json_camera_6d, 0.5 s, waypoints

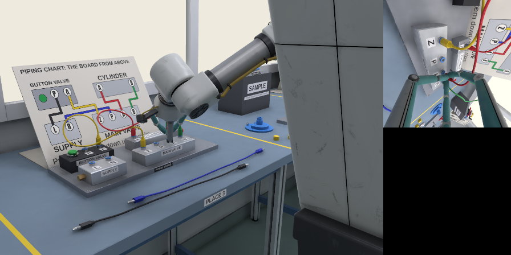R -67 12 1014, -9 42 90, -7 -91 42, 0, tips 0 -2 194, 8 2 197, -9 3 197. Base. Camera 1187, 1 -96 -29
{"arm": {"position": [-0.067, 0.012, 1.014], "rotation": [-0.993, 0.025, -0.112, -0.070, -0.907, 0.415], "gripper": 0.000, "thumb": [0.000, -0.002, 0.194], "index": [0.008, 0.002, 0.197], "middle": [-0.009, 0.003, 0.197]}, "base": [0.000, 0.000, 0.000]}

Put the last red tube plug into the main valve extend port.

{"arm": {"position": [-0.067, 0.019, 1.015], "rotation": [-0.993, 0.024, -0.113, -0.070, -0.904, 0.422], "gripper": 0.015, "thumb": [0.000, 0.007, 0.191], "index": [-0.015, -0.008, 0.186], "middle": [0.014, -0.008, 0.186]}, "base": [0.000, 0.000, 0.000]}
